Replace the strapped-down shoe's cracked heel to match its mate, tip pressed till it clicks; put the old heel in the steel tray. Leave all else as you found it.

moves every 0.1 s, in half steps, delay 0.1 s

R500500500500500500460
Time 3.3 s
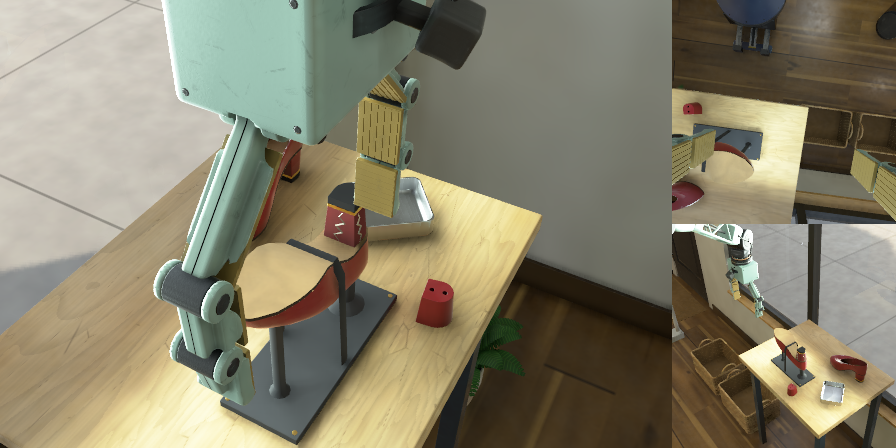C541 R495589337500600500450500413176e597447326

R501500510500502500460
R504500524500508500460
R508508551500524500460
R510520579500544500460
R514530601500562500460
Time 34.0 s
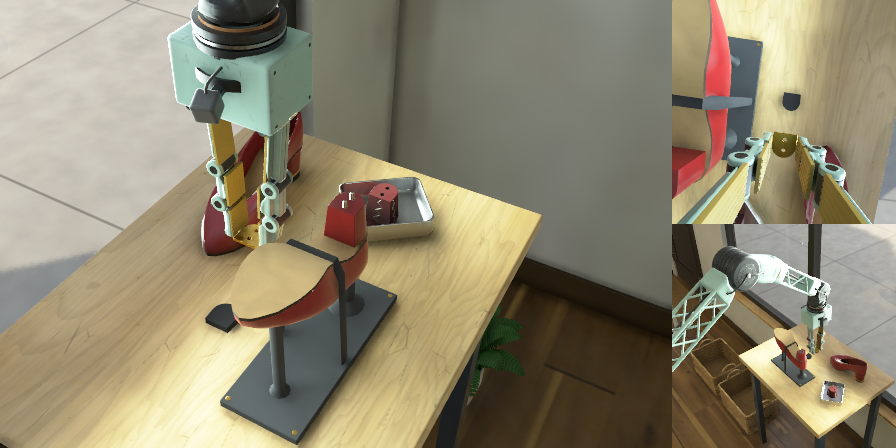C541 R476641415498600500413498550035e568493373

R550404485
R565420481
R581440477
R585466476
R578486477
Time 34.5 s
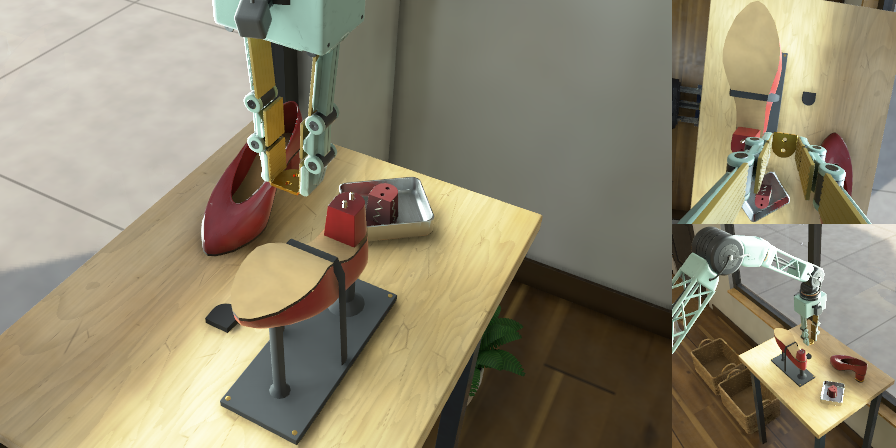C541 R493618410498600501413498550035e586468367

R558504483
R534516489
R516516496
R504510499
hold
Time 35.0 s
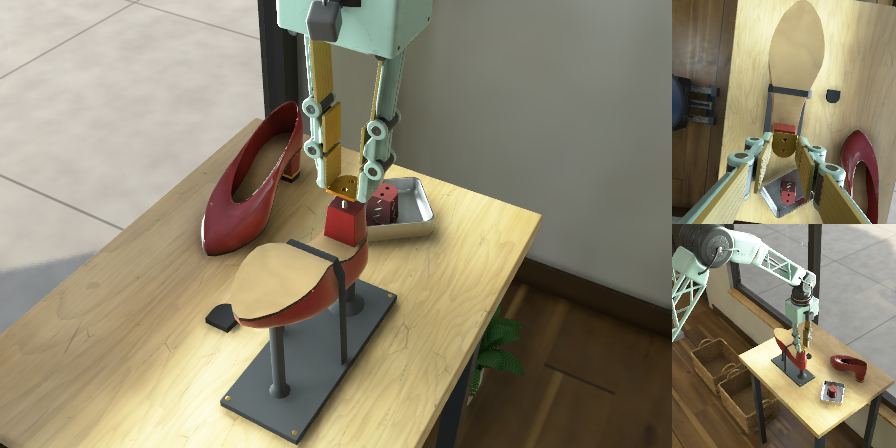C541 R504619407500600500413500550035e589464367

hold
R500504500
R500508500
R500514500
R500516500
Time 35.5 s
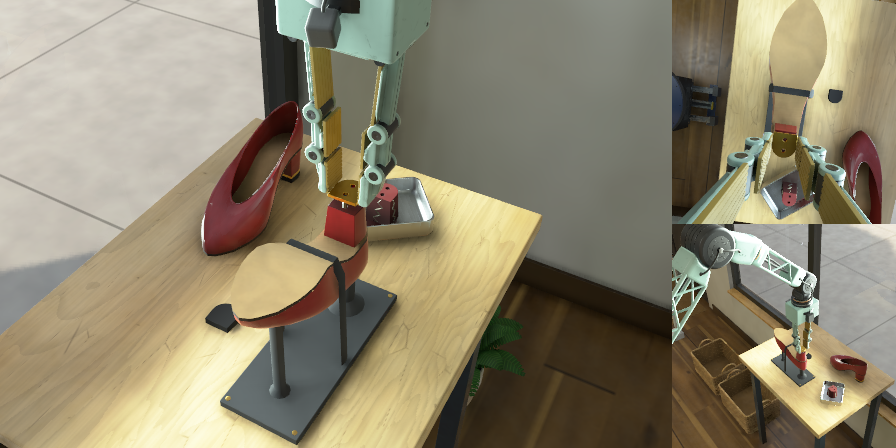C541 R504621407500600500413500550035e588465367

R500514500
R500512500
R500508500
hold
R500502500
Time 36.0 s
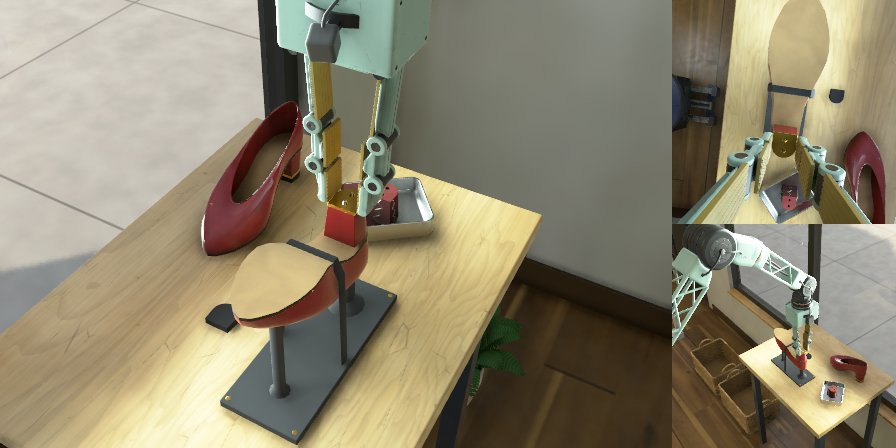C541 R504623407500600500413500550035e588466367

hold
hold
hold
R500500500500500500517
hold
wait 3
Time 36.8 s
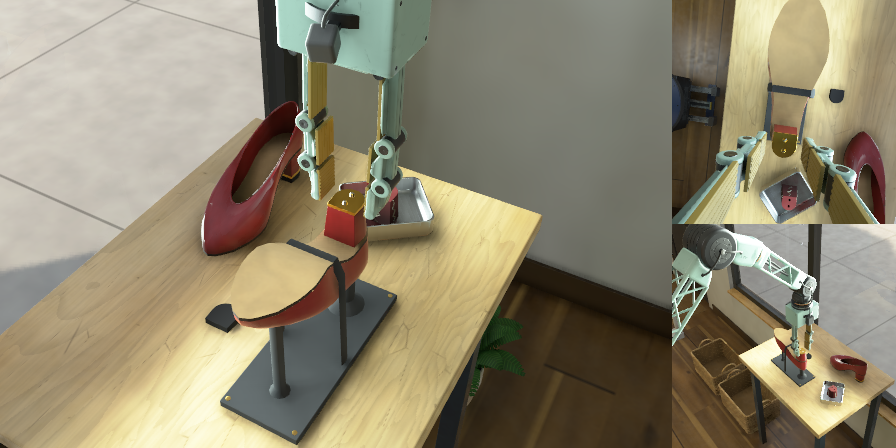C541 R504623407500600500413500550052e587466367

hold
R500492500
R497478500
R477466497
R449462493
R421474490
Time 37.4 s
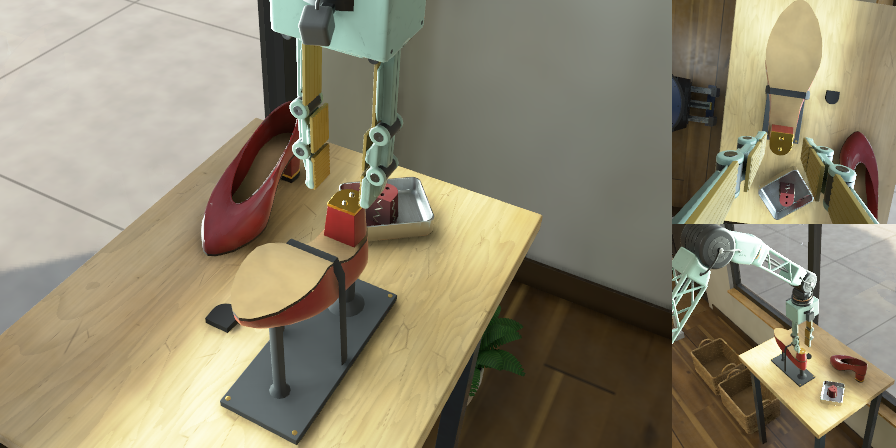C541 R501618407500600500413500550052e588465367

R403494488
R396514487
R397528488
R411546488
R431572492
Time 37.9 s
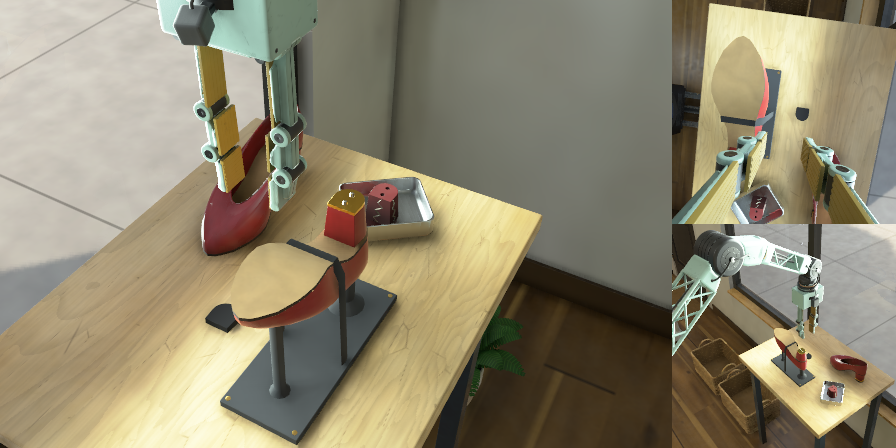C541 R475620404502600500413502550052e571483365

R453594495
R470606495
R482608498
R487608498
R494598500
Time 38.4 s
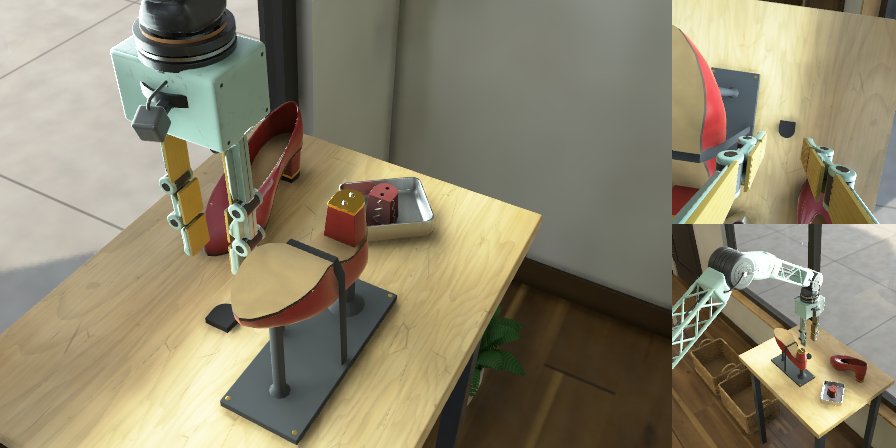C541 R467643403502600500413502550052e562498367

R499584499
R500562500
R500544500
R500522500
R500508500
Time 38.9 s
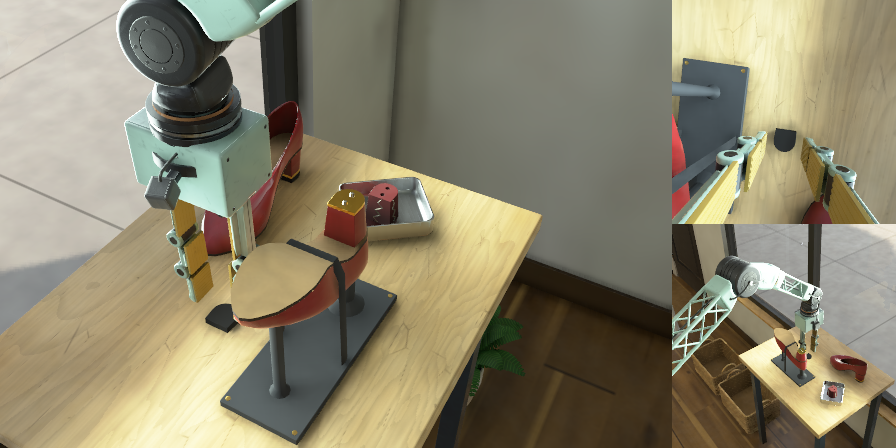C541 R467660403501600500413501550052e557509368

hold
hold
R500512500
R500522500
R500528500
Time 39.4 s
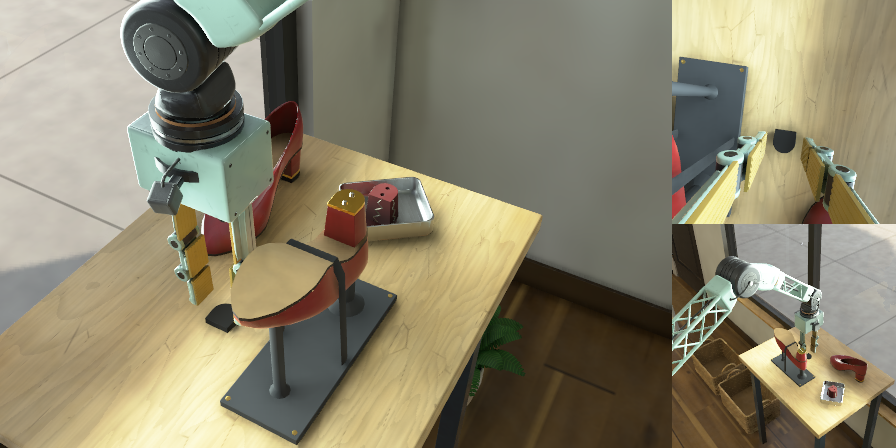C541 R467662403500600500413500550052e557509368

R500522500
R500514500
R500508500
hold
hold
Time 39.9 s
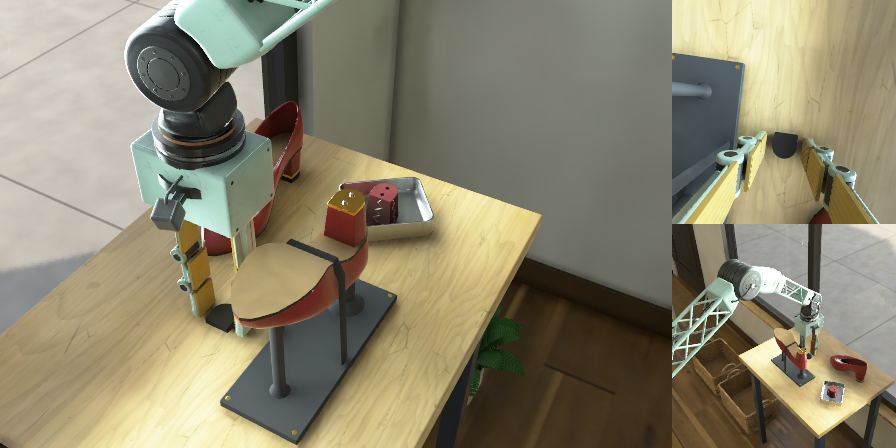C541 R467666403500600500413500550052e556513369

R500500500500500500460
R500500500500500500460
R500500500500500500460
hold
R500500500500500500460
hold
R500498500
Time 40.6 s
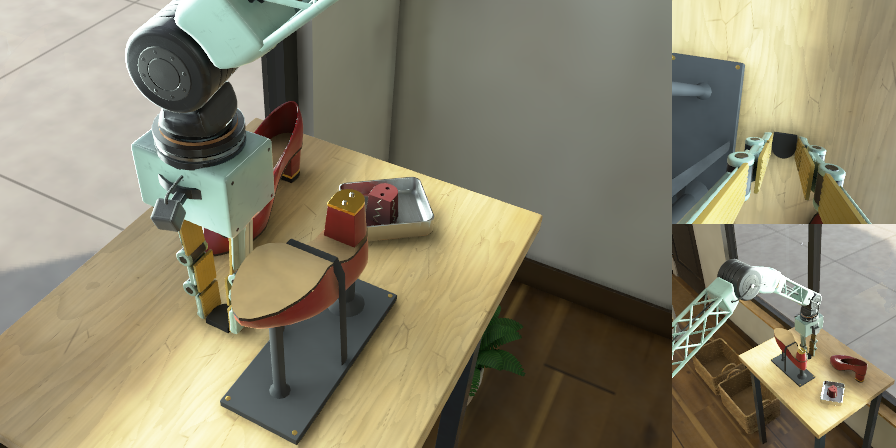C541 R467666403500600500413500550034e556512369

R500482500
R500460500
R503428500
R507404502
R513388502
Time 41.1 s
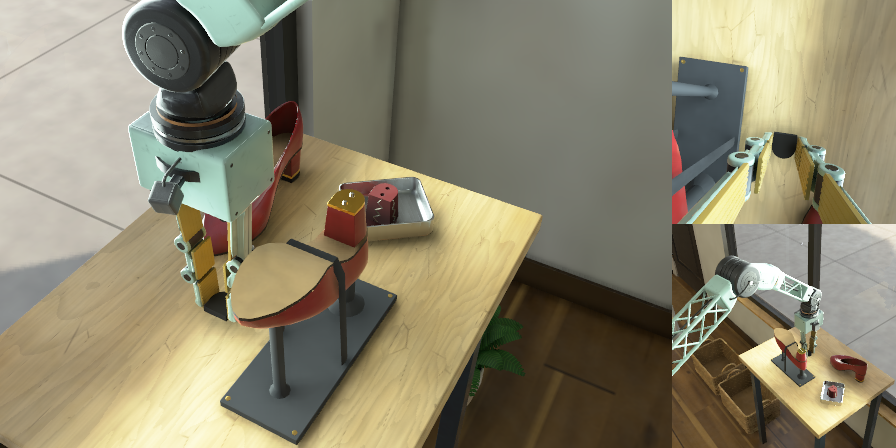C541 R467656403499600500413499550034e560503367

R521384502
R531388503
R544394505
R558402508
R575416508
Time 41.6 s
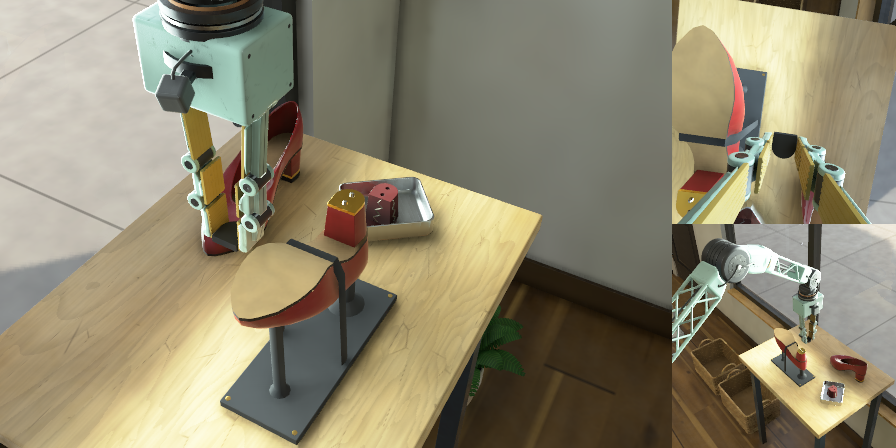C541 R473630404499600501413499550034e569486366

R593440510
R603462512
R597486512
R583502511
R555516508
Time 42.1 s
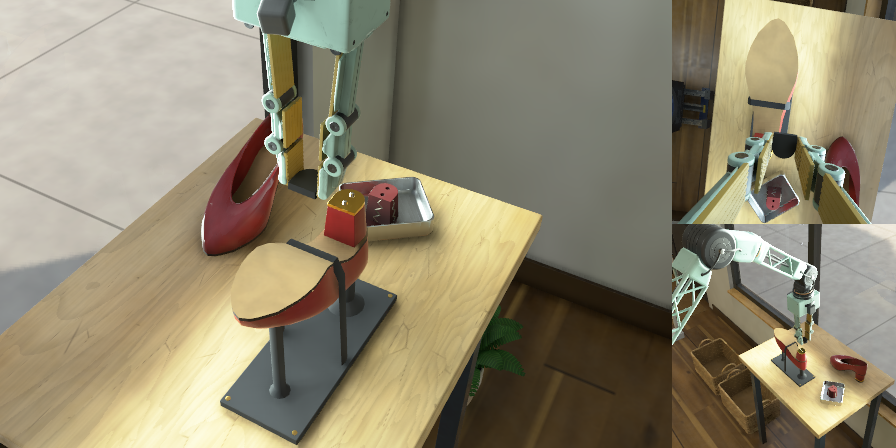C541 R498616406498600500413498550034e589464366

R531518503
R511514500
hold
hold
hold
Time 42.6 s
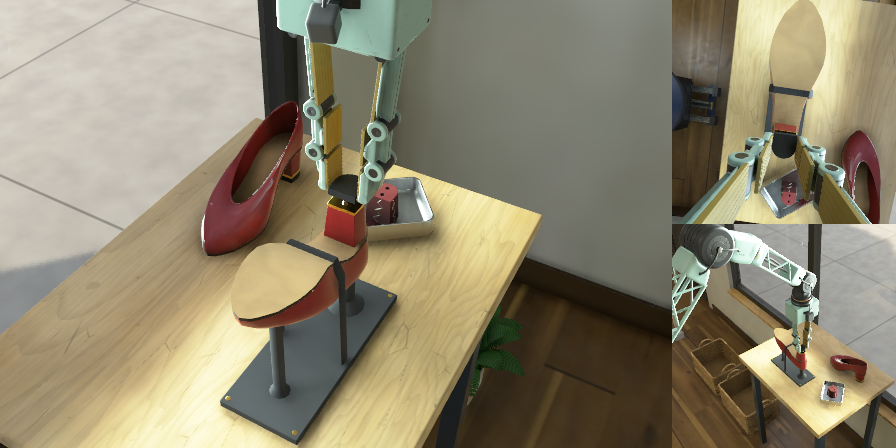C541 R504619407500600500413500550034e589464366

R501506501
R501510501
R500514503
R500514500
R500516500
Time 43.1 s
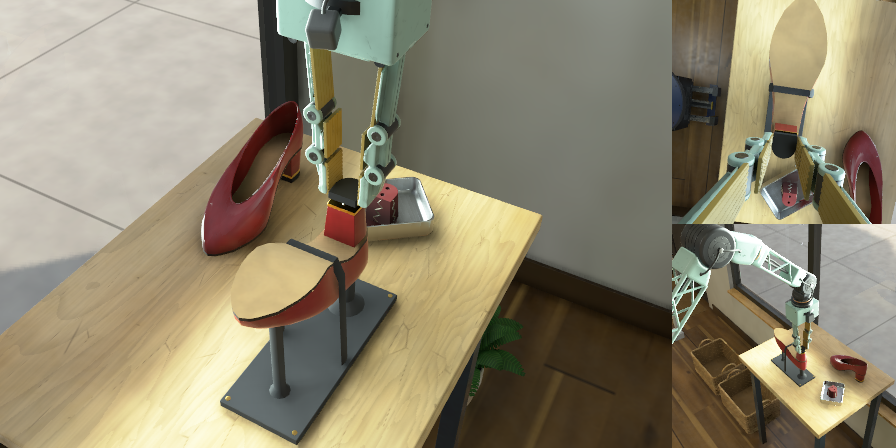C541 R504621407500600500413500550034e588465367

R500520500
R500524500
R500528500
R500530500
R500532500
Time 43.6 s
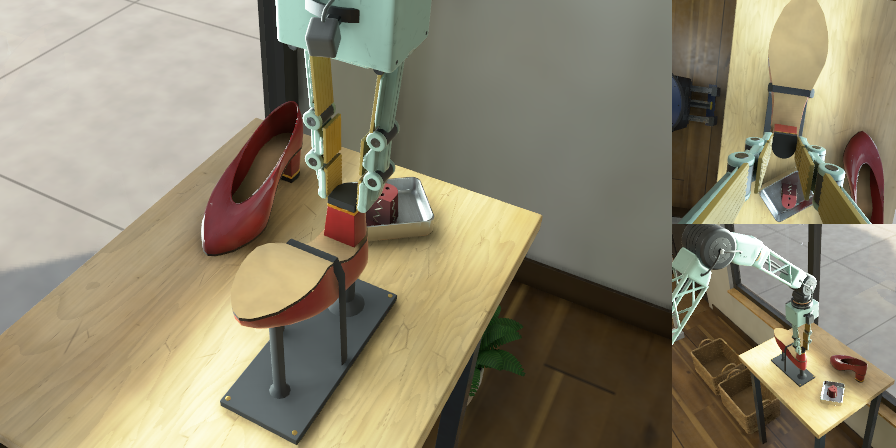C541 R504622407500600500413500550034e588466367

R501526501
R501516501
R501506501
R500498500
R500496500
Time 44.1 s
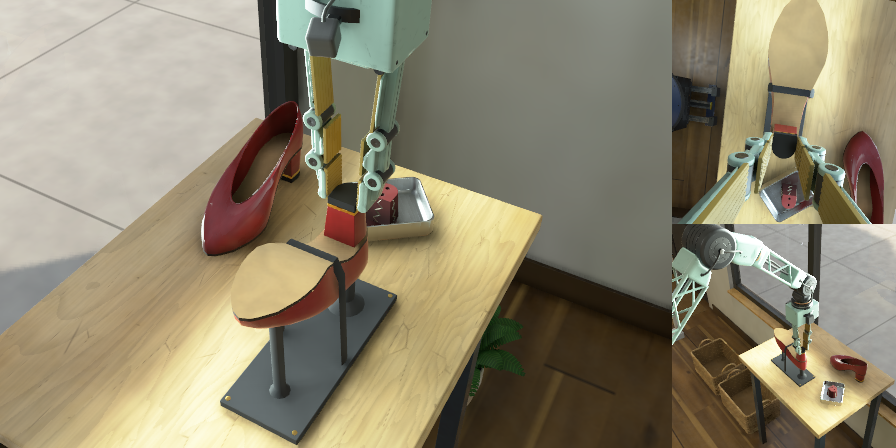C541 R504622407500600500413500550034e588465367

hold
hold
R500500500
hold
hold
hold
R500500500500500500536
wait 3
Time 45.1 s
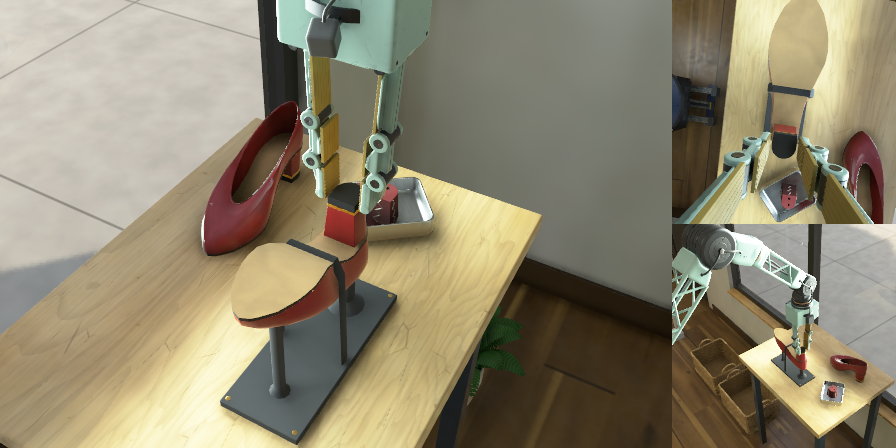C541 R504622407500600500413500550054e588465367

hold
hold
R500494500
R500480500
R501460501
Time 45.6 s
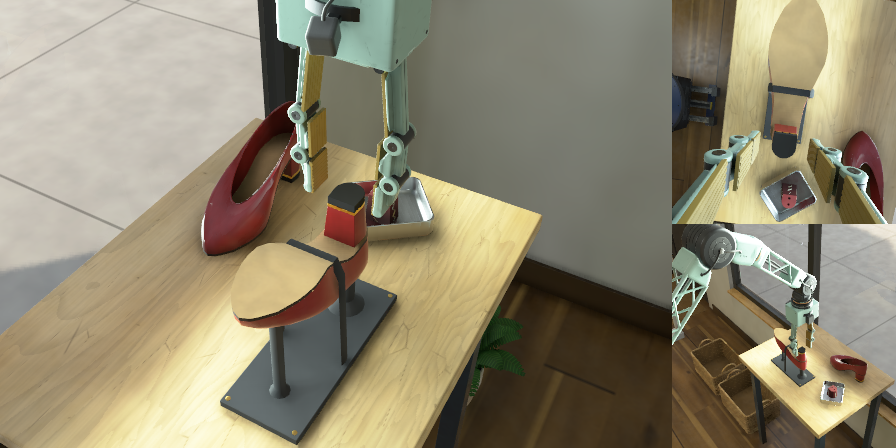C541 R504621407500600500413500550070e588465367

R500438500
R500426500
R500424500
R500434500
R500452500
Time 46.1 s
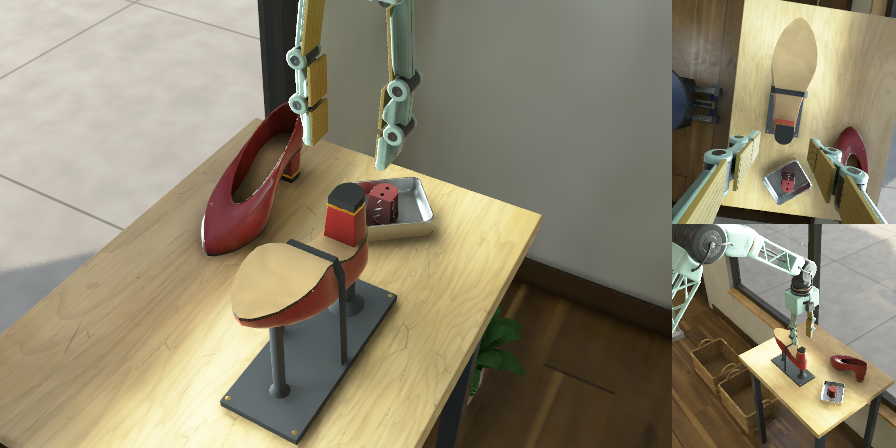C541 R504603407500600500413499550070e595457364

R500470500
R500488500
R500498500
hold
hold
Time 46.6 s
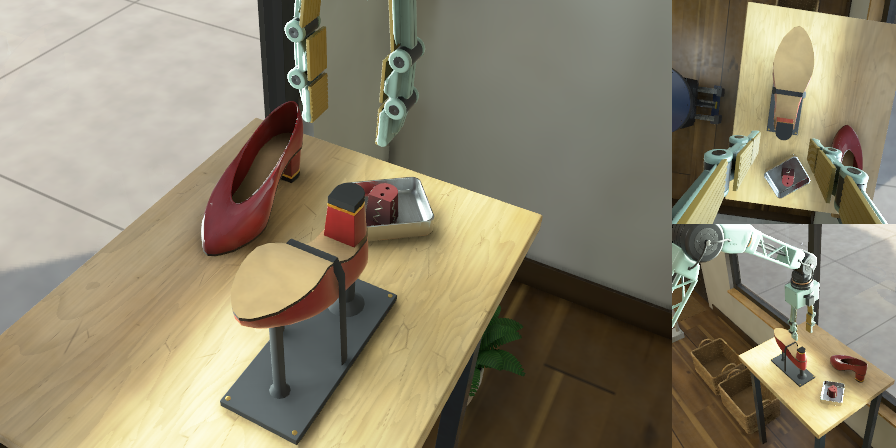C541 R504599407500600500413500550070e596456363

hold
hold
hold
hold
hold
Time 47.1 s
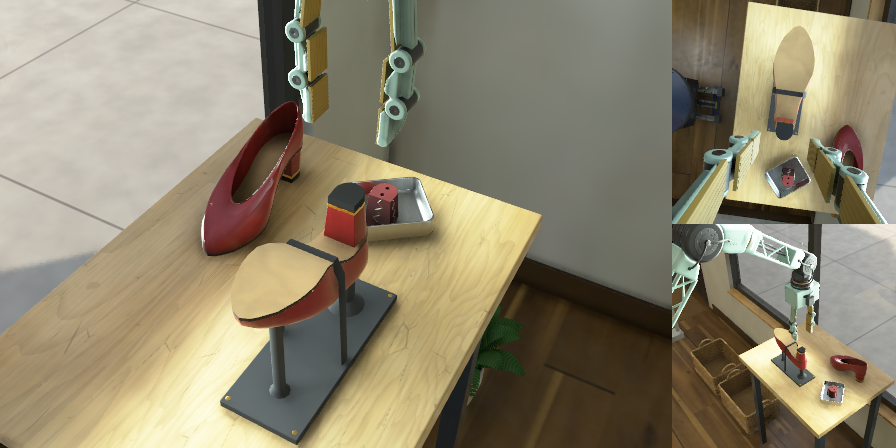C541 R504599407500600500413500550070e596456363

hold
hold
hold
hold
hold
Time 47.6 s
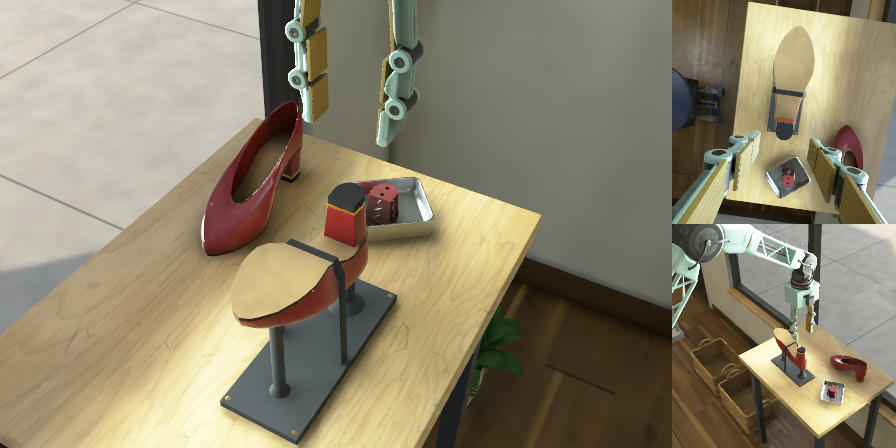C541 R504599407500600500413500550070e596456363

done
